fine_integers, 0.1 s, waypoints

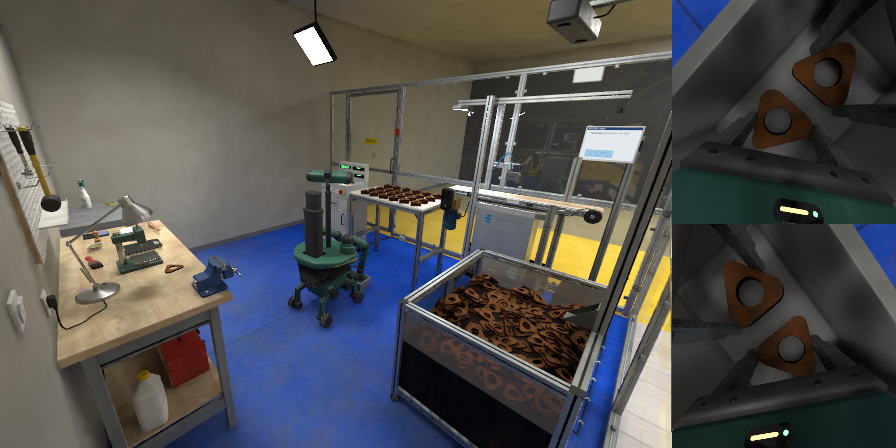R 451 -40 26, 7 16 -98, 91 -41 0, 91. L 451 63 26, 9 -15 -98, -86 -52 0, 91. Base. Camera -1699 -1599 1647, 71 62 -33, 66 -75 0
45117,-4007,2603,-25460,-16528,-2223,9108,45135,6256,2587,26533,-14952,2408,9086,0,0,0

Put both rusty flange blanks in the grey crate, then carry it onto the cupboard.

45117,-4007,2203,-25564,-16442,-2265,8089,45285,6388,2187,26524,-14933,2364,8097,-3,-37,0
